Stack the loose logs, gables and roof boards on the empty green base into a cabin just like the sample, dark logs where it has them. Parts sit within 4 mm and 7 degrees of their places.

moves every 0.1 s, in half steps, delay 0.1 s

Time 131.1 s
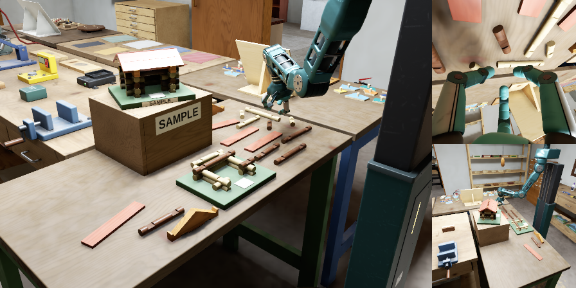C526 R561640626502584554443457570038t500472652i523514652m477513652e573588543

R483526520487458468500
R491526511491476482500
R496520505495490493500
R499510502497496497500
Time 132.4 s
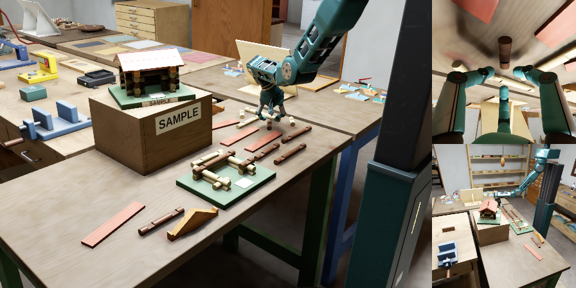C526 R557650629506588547420477555038t500472652i523514652m477513652e565581553

R500524500
R500514500t500502500i498499500m502499500
R500506500t500508500i493496500m507496500
Rt500511500i490494500m510494500
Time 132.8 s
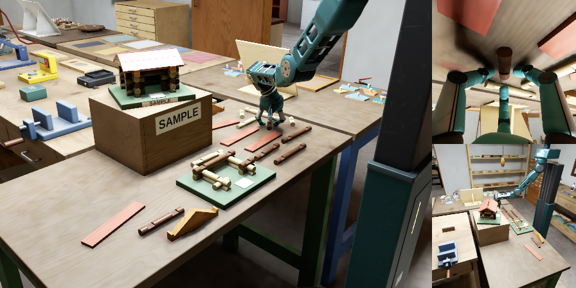C526 R557656629506588547420476555037t500473652i523513652m477513652e564580554

Ri493496500m507496500
Rt500503499i495497498m505497498
Rt500502498i494497496m504498497
Rt500505498i492495497m505497498
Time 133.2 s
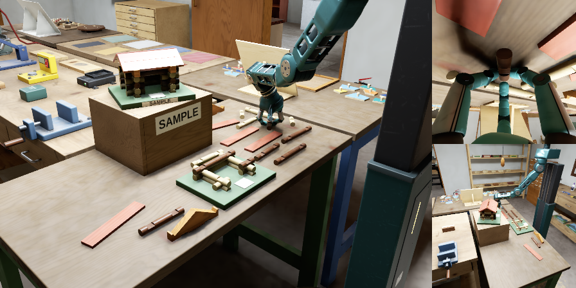C526 R557656629506588547420476555020t500481653i517510653m486508652e564580555

Ri494496498
hold
hold
hold
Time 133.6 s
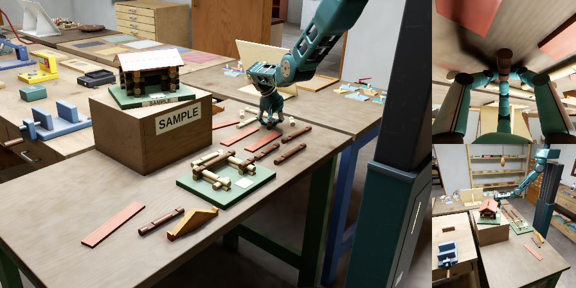C526 R557656629506588547420476555017t500481653i516509653m489506651e564580555

R500494500
R501484498502500501500
R500472497504500501500
R498460493504498501500t500505498i495496497m500499499
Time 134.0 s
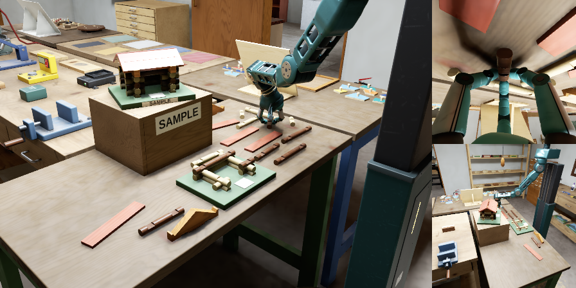C526 R557654629505588548420475555017t500481653i516509653m489506651e565581554

R491444482504490498500i496497498m500499500
R484436463501482496500t500504498i496497498m500499500
R473440436498470490500t500505498i495496498m501499500
R463448414495456488500i494496497m501498499
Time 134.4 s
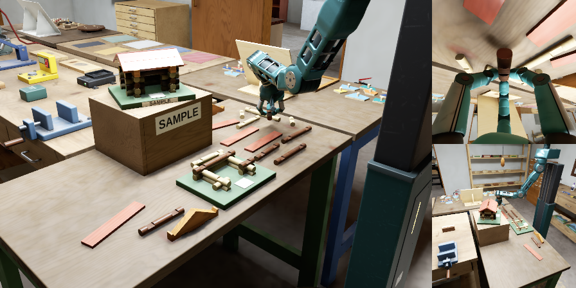C526 R554641624502587550415476546017t500481652i516509653m489506651e567586545

R456464394493446486500i494495497m502498499
R450476382493438486500i494495497m501498499
R449488378492434488500i494495497m501498499
R449494378491432489500i494495497m501498499
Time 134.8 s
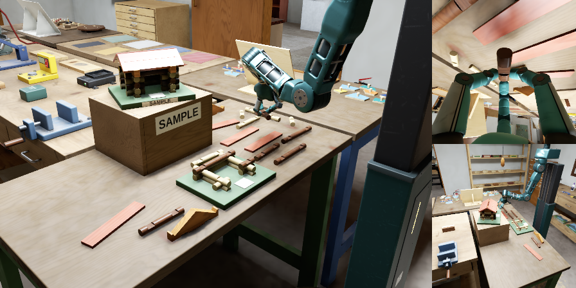C526 R544634600491589544401486508017t500481652i516509653m489506651e570594527

R449498378491430492500i494495497m501498499
R447502380490430497500i495495497m501498499
R447502380488428498500i495495497m501498499
R447502377490426499500i495495497m501498499
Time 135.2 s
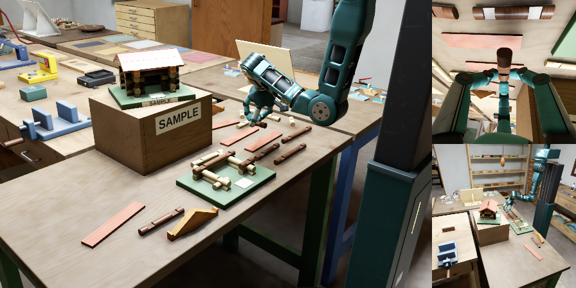C526 R533634573477593530409490459017t500481652i516509653m489506651e579597512

R447502377489426501500i495495497m501498499
R446502378486428504500i495495498m501498499
R444502380486428507500i495495498m500498499
R444502380488426508500i495495497m500498499
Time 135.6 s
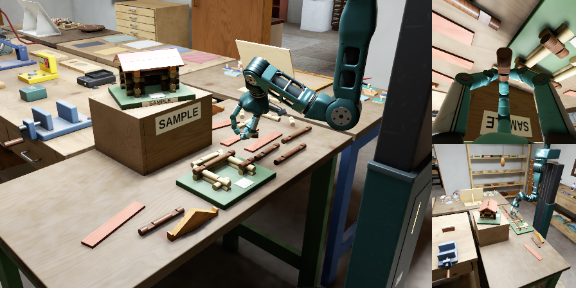C526 R521634546466594507443485419017t500481652i516509653m490506650e588597506

R446502378491428508500i495495497m500498499
R446504378491430508500i495495497m501498499
R446508378491432511500i495495498m501498500
R444514380494434513500i495495498m500498500
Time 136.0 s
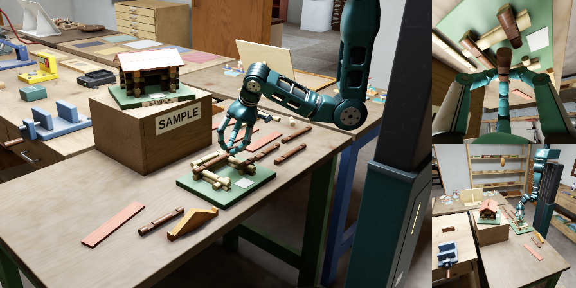C526 R509634520464592482492478403017t500481652i516509653m489506650e591597506

R453520398495444512500i495495498m500498500
R463524419497456510500i495495497m501498499
R476528448498472506500i495495497m501498499
R488526471497486503500i495495497m500498499
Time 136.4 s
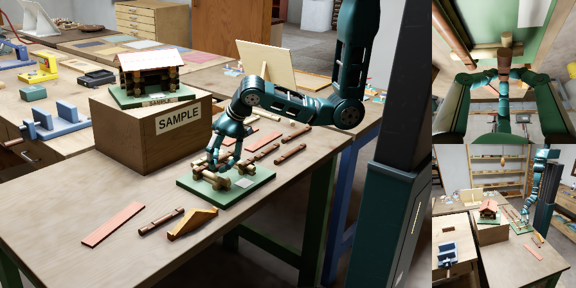C526 R501638499468589467529477407017t500481652i516509653m489506650e589597507

R495516488i495495497m500498499
R500506497499498502500i495495498m500498500
Ri496495498m500498500
Ri496495498m500498500
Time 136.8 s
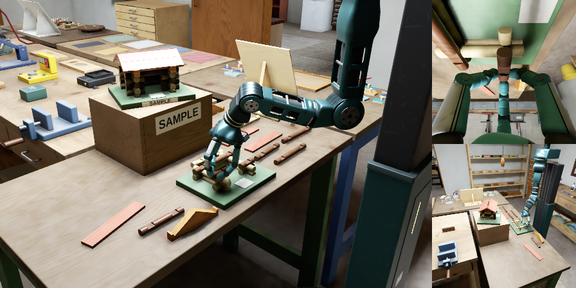C526 R500641497468588465533476409017t500481652i516509653m489506650e589597507

Ri495495497m500498499
R502504501503498497500i495495497m500498499
R505508504505496497500i495495497m500498499
R506510502505494497500i496495498m500498500
R506510502504496495500i496495498m500498500
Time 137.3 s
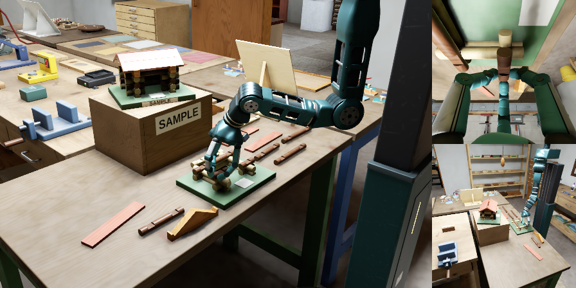C526 R500642497470589467534477409017t500481652i516509653m489506650e588597507

R503510503i496495498m500498500
R502510501i495495497m500498499
R500508500i495495497m500498499
Ri495495498m500498500
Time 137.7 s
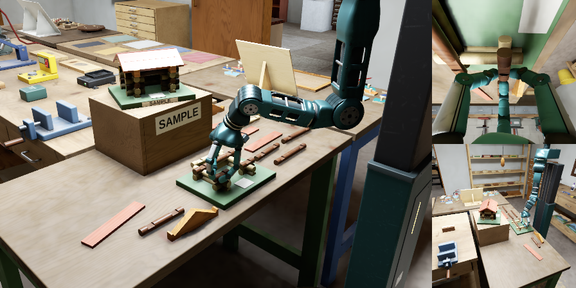C526 R501644498472590467536478409017t500481652i516509653m489506650e588597507

R497502500i496495498m500498500
Ri496495498m500498500
R498500499i495495497m500497499
R503500497t500505498i495495497m500497499
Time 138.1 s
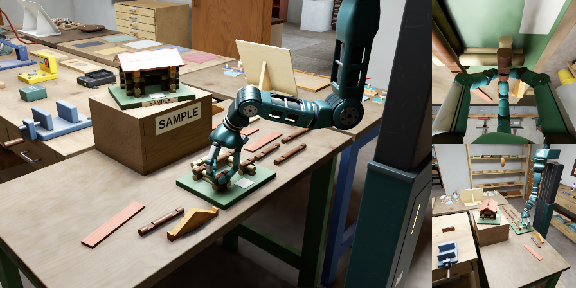C526 R501645498472590468535478409017t500481652i516509653m489506651e588597507

R504500498i495495497m500497499
R503500503i496495498m500498500
R502500504i496495498m500498500
R499502504i496495498m500498500
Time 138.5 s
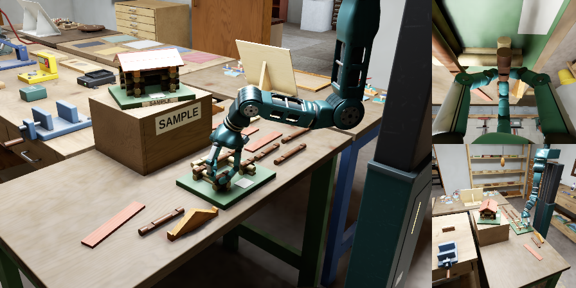C526 R501645498472590468535478409017t500481652i516509653m489506650e589597508

R496504502i495495497m500497499
R497504500i495495497m500497499
R498504499i495495497m500497499
Ri496495498m499497500
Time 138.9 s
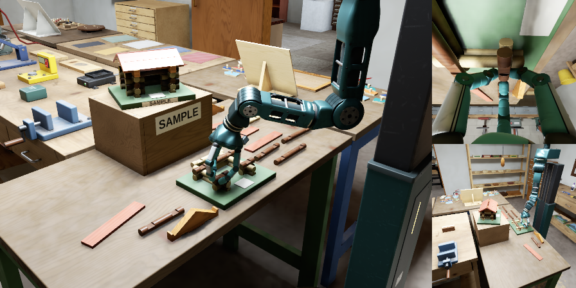C526 R501646498472590467535478409017t500481652i516509653m489506650e588597507

Ri496495498m499497500
Ri496495498m499497500
R500498500500502500500t500504499i497496498m500498500
Rt500501500i499499500m500499500
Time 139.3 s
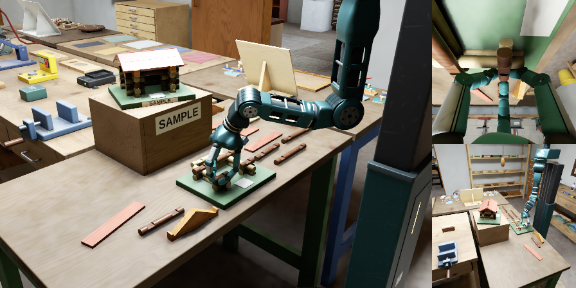C526 R501646498472590468536478409017t500481652i516509653m489506651e588597507

R500500500t500499500i501500500m499500500
Rt500499500i501501500m499501500
Rt500498500i501501500m498501500
Rt500498500i502501500m497502500
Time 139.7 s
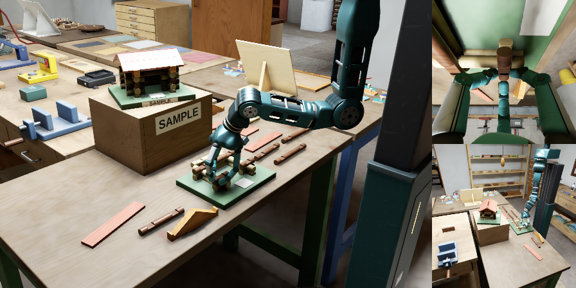C526 R501646498472590468535478409019t500480653i518510653m489507651e588597507

Rt500497500i503502500m497502500
Rm496503500
Rt500499499
hold
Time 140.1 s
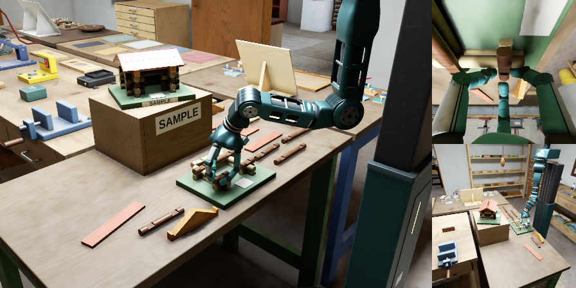C526 R501646498472590468535478409026t500477653i520511653m485509651e588597507

Rt500499500i502501500m497502501
R500496497t500497500i503502499m495503501
R498490496i502501499m495503501
R498480499
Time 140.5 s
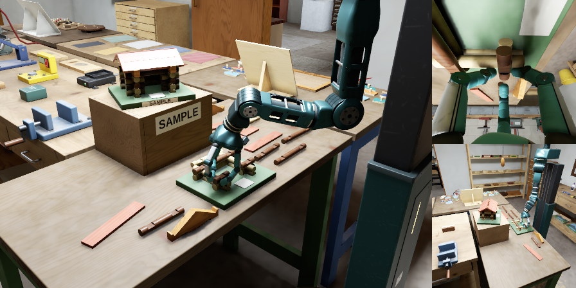C526 R501646498472590468535478409031t500475652i522513653m481511651e588597507

R497472497500498500500m498501501
R486462486506494500500
R471454470511490496500t500497500i503502500m497502500
R444460445521480491500m497502500
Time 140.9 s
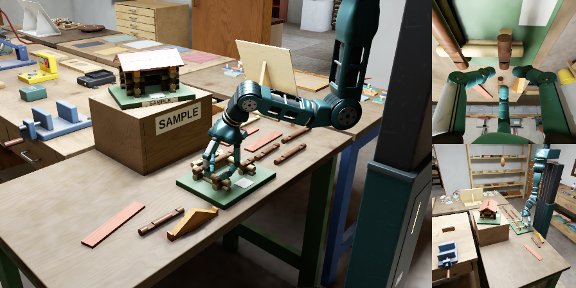C526 R499640496472591469536480409036t500474652i523513652m478513652e586597507

R423474424526472488500t500497500
R415488412527470486500
R416498413527470486500
R425506424524472487500
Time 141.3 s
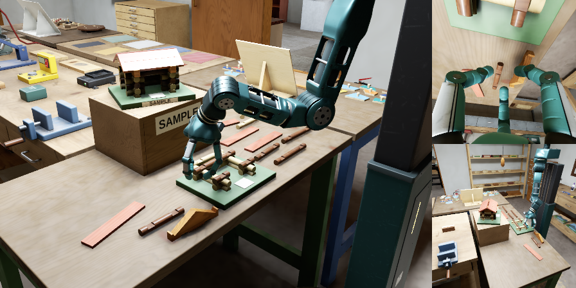C526 R485634482484597482551492415042t500470652i525515652m475515652e563594499

R438514437520476488500
R449526449516480490500
R458536457512484492500
R472540471507490495500
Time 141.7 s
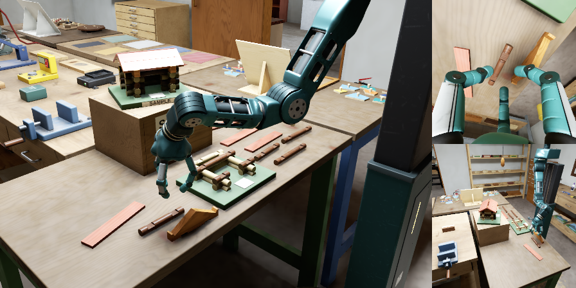C526 R471637468497600496566500425043t500470652i526515652m475515652e544584486

R483540483503494497500
R492534494501496498500
R498524499
R500514500
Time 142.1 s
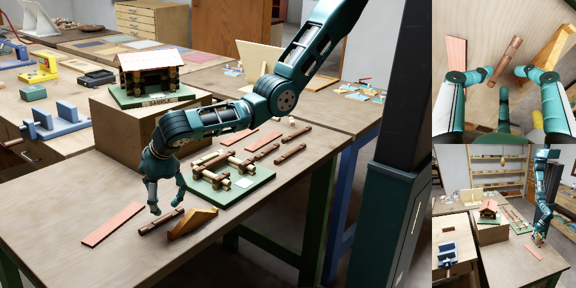C526 R467645463500600500571500429043t500470652i526515652m475515652e537577481

hold
hold
hold
R500518500
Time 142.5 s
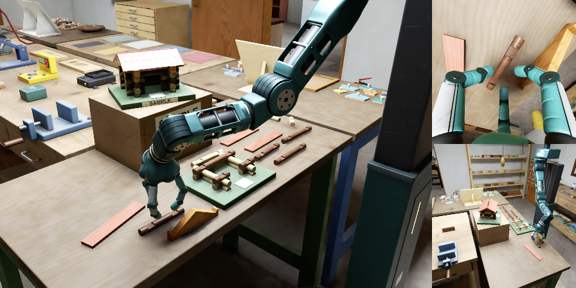C526 R466647463500600500571500429043t500470652i526515652m475515652e536577481

R501536498
R501542498
R500536500
R500526500
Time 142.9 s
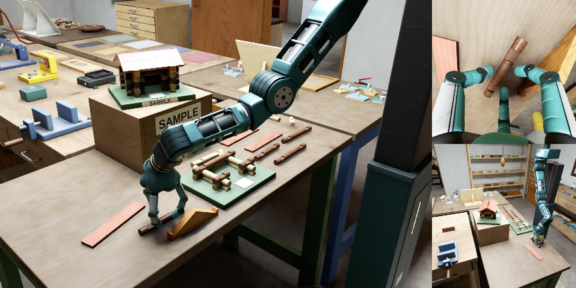C526 R467655463500600500571500429043t500470652i526515652m475515652e534575480

R500514500t500502500i498499500m502499500
R500506500t500508500i493496500m507496500
Rt500507500i495497500m505497500
Rt500503499i495497498m505497498
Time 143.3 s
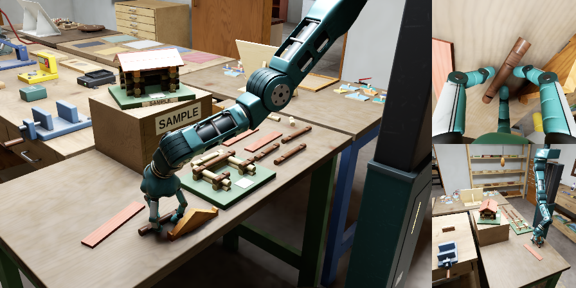C526 R467657463500600500571500429034t500475652i522513653m478513653e533573479

Rt500501500i498499500m502499500
Rt500499500i496498500m504498500
hold
Ri499500500m501500500
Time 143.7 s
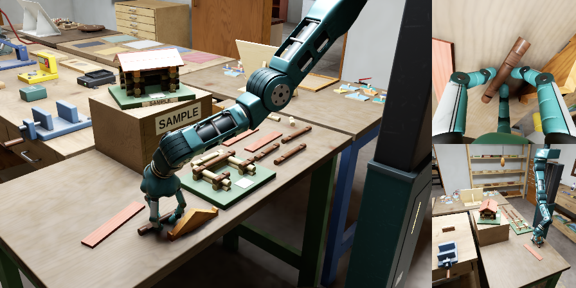C526 R467657463500600500571500429028t500475652i519511652m481511652e533573479

Rt500505499i497498498m503498498
Ri496498498m504498498
Rt500505498
Rt500505498m504498498
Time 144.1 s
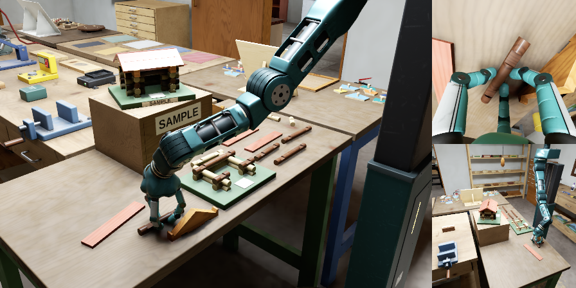C526 R467657463500600500571500429025t500476653i517510651m483510652e533573479

Ri497498499
hold
Rm503498499
hold
R500496500499500502500
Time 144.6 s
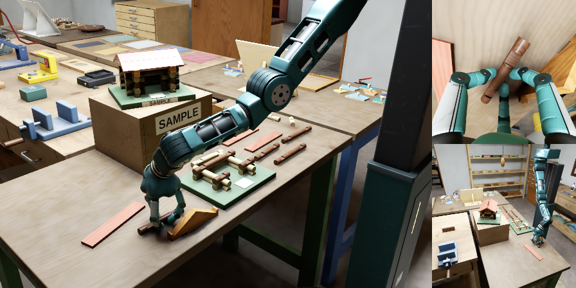C526 R467657463500600500571500429024t500476652i516509651m484509651e533573479

R499492502499500504500
R500486503498500506500
R500478500496500507500
R504466501495502512500
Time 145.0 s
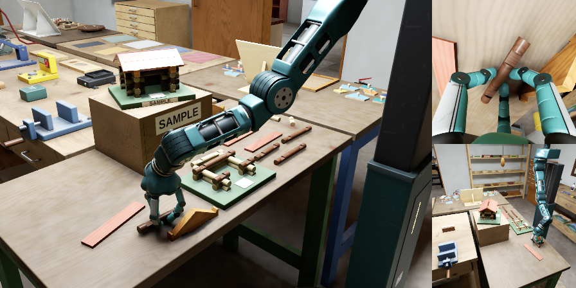C526 R466655463497600499571501429024t500476652i516509651m484509651e536576481

R506452502493506518500
R509440508489516525500
R514432514485526530500
R522430527477544530500
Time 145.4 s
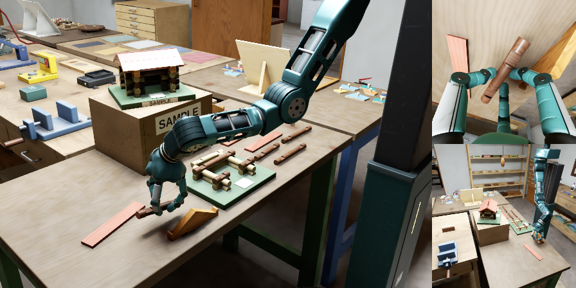C526 R467645464484599494566506425024t500476652i516509651m484509651e546585486

R530436536469562531500
R535452542461572527500
R536468544457576524500
R535482545452576520500
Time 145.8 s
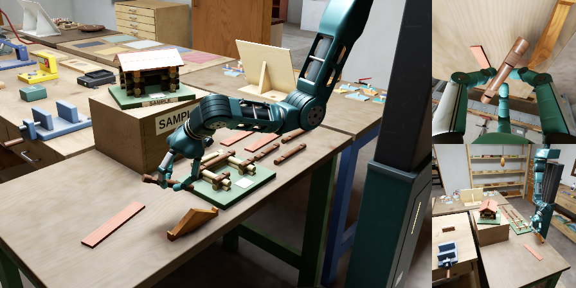C526 R473631472455588485522495403024t500476652i516509651m484509651e562593495

R535492545449574517500
R535498545446572514500
R537500547444572510500
R538500548442570506500
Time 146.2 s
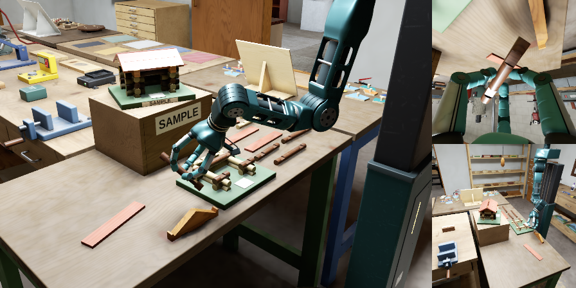C526 R479629480437576483478462410024t500476652i516509651m484509651e570596500

R538500548441568505500
R535502548439568501500
R537502547439568498500
R538500548440568494500
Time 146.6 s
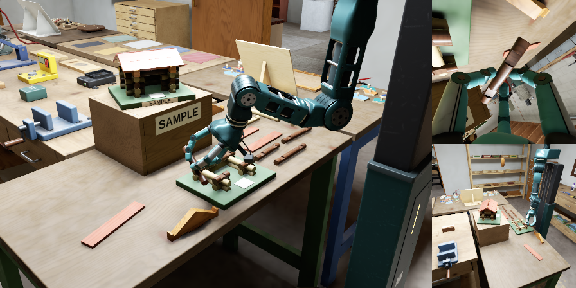C526 R487629491427567487443430457024t500476652i516509651m484509651e581597506

R538500548440568491500
R535498548439568488500
R535498548442568485500
R534500547446570480500
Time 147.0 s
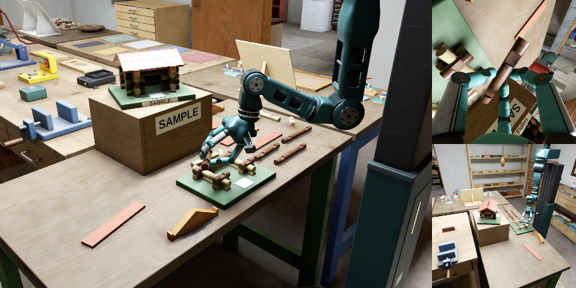C526 R496629501426567496434429524024t500476652i516509651m484509651e589597507

R534500544447572479500
R532498546451574477500
R532498546454574474500
R531500544457576474500
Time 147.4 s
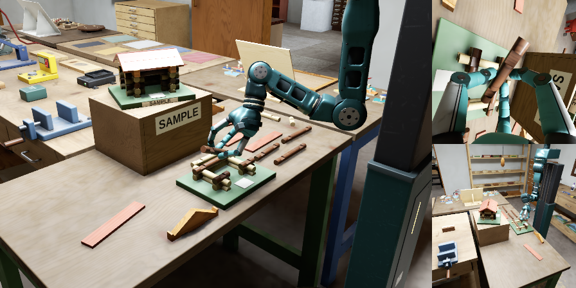C526 R503629512438578504454459579024t500476652i516509651m484509651e591597505

R531502544461576472500
R531504544465578470500
R529506543467580467500
R528514542470580467500
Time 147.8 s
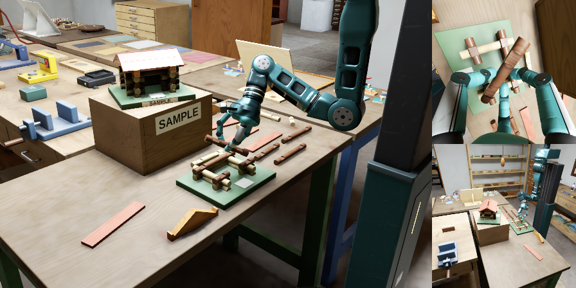C526 R511629522460591508503492600024t500476652i516509651m484509651e589597505

R528520542474578465500
R524528536480566468500
R519536527485552471500
R511536517491534479500
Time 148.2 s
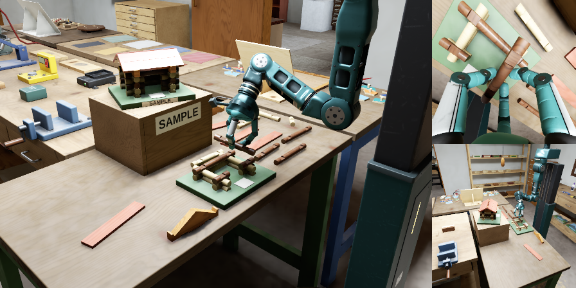C526 R517634530488599504555504583024t500476652i516509651m484509651e586597507

R504528508496516486500
R502516501
R500506500500500497500
R500500500500500500500
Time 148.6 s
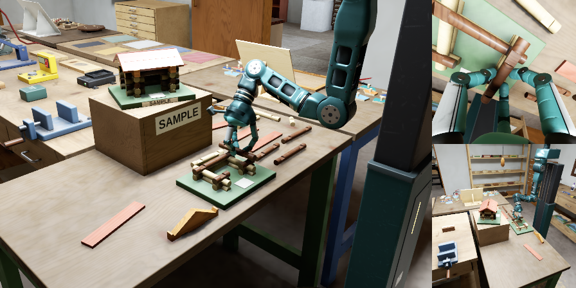C526 R519640532500600500568500573024t500476652i516509651m484509651e584597508

R500500500
hold
hold
R502508501
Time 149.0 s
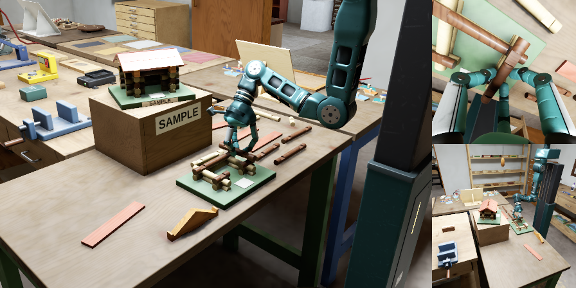C526 R519640532500600500568500573024t500476652i516509651m484509651e584597508

R502516501500498500500
R500516500
R500512500
R500508500
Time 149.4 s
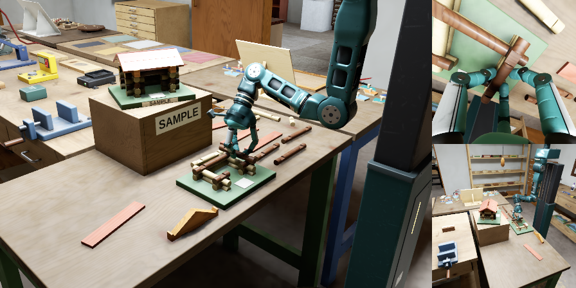C526 R519643532500600500568500574024t500476652i516509651m484509651e584597508

hold
R497502500
hold
R499500502
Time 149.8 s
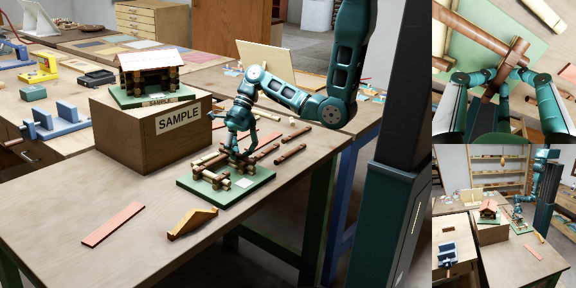C526 R519644532500600500568500574024t500476652i516509651m484509651e584597508

R503500503
R504500501
R504500498
R501500496
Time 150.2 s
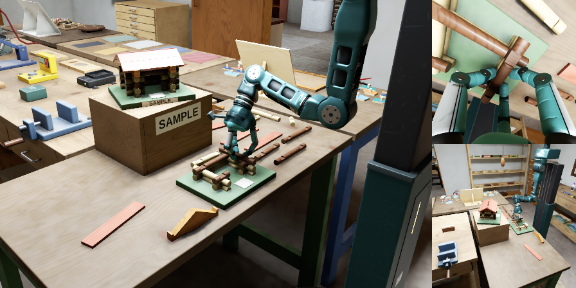C526 R519644533500600500568500574024t500476652i516509651m484509651e584597508

R498502496
R498504499
R500504500
hold
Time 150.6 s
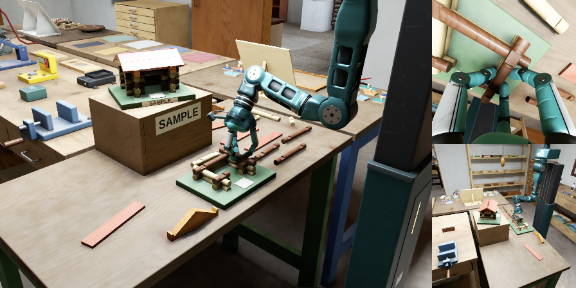C526 R519644532500600500568500574024t500476652i516509651m484509651e585597507

hold
Rt500504499i498499499m502499499
Rt500501500i499500500m501500500
R500502500t500499500i501500500m499500500
Rt500499500i501501500m499501500
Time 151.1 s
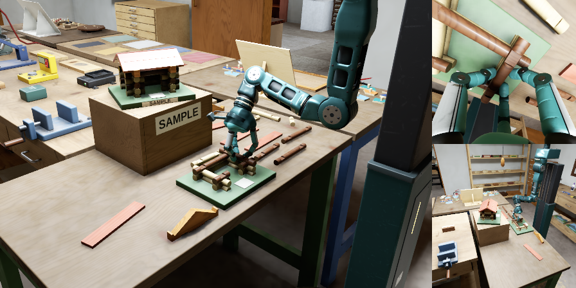C526 R519645532500600500568500574025t500476653i516510652m484509652e585597507

Rt500498500i502501500m498501500
Rt500498500i503502500m497502500
hold
Ri503502500m497502500
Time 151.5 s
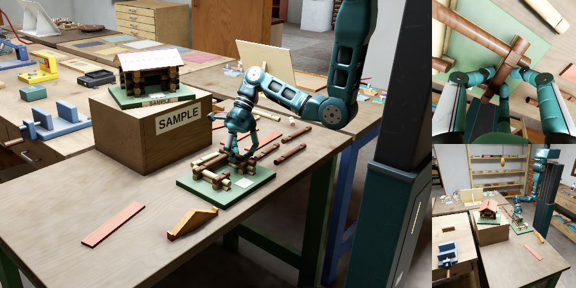C526 R519645532500600500568500574030t500473653i519511652m481511651e585597507

R500498500i504502501m496502501
R500494503t500498500i505503501m494503501
R500490503i505503501
R502482501t500498500
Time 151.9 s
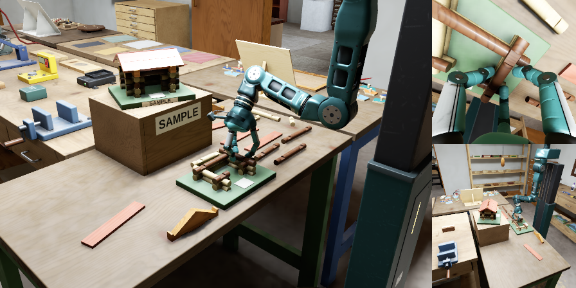C526 R519644532500600500568500574038t500472653i523513652m477514652e585597507

R503474503500504500500
R509462511500516500500
R520456520500532500500
R534464537500552500500
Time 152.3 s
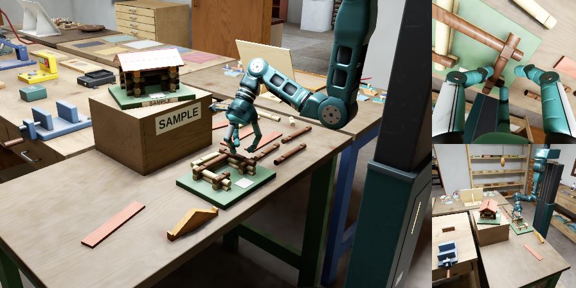C526 R521637534499600500574500568042t500470653i526515653m475515653e585597507

R545476549498568499500
R551486554500578497500
R553492555501582498500
R553500555501584498500
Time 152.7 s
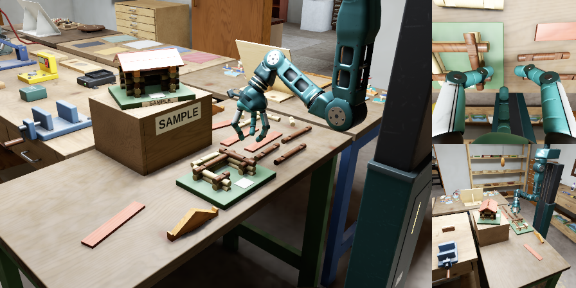C526 R531632544500600499598500522043t500470653i526515653m475515653e589597503

R553508555501582498500
R553520558501582498500
R551532554503580500500
R542548543504564498500
